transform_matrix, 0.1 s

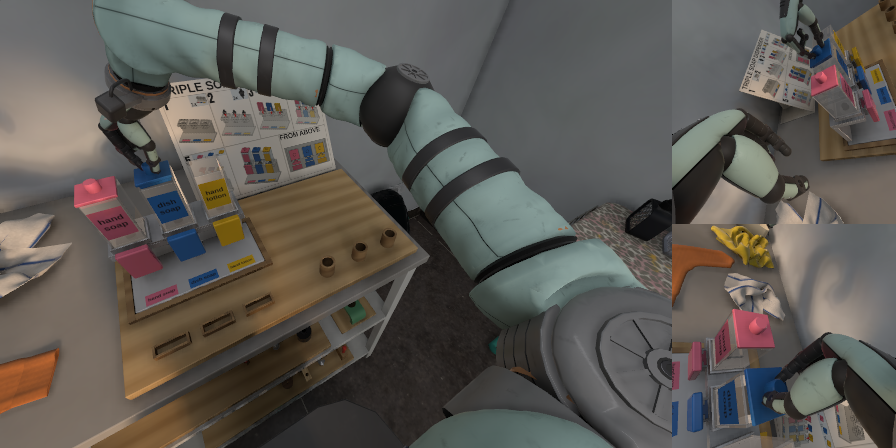R 573 17 1102, -8 -6 -100, 74 66 -10, 5, tips 14 27 105, 13 53 105, 6 38 53. L 579 262 1147, 1 1 -100, -59 81 0, 17, tips 13 -19 104, 13 -59 106, 6 -37 62. Base. Head -31 41. Camera 131 -42 1369, 55 -39 -74, -51 -86 7
right matrix: -0.667 0.741 -0.077 0.573 0.745 0.665 -0.058 0.017 0.008 -0.096 -0.995 1.102; gripper: 0.005; thumb: 0.014 0.027 0.105; index: 0.013 0.053 0.105; middle: 0.006 0.038 0.053
left matrix: -0.808 -0.589 0.011 0.579 -0.589 0.808 0.005 0.262 -0.012 -0.002 -1.000 1.147; gripper: 0.017; thumb: 0.013 -0.019 0.104; index: 0.013 -0.059 0.106; middle: 0.006 -0.037 0.062
base: 0.000 0.000 0.000
head: -0.541 0.724

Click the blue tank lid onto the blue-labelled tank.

right matrix: -0.664 0.747 -0.043 0.573 0.748 0.663 -0.024 0.018 0.011 -0.048 -0.999 1.100; gripper: 0.000; thumb: 0.014 0.036 0.102; index: 0.015 0.043 0.102; middle: 0.006 0.038 0.052
left matrix: -0.808 -0.590 0.012 0.579 -0.589 0.808 0.006 0.262 -0.013 -0.002 -1.000 1.147; gripper: 0.016; index: 0.013 -0.059 0.105; middle: 0.006 -0.036 0.062
